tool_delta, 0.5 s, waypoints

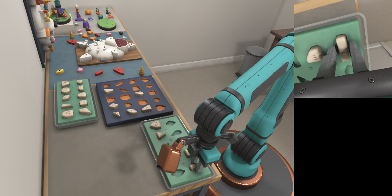R 205 628 422, 0 100 0, 32 0 -95, 25. Base. Camera 673, 4 64 77, 100 -6 0

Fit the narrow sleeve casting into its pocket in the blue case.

R500500501500500500475 B500500500
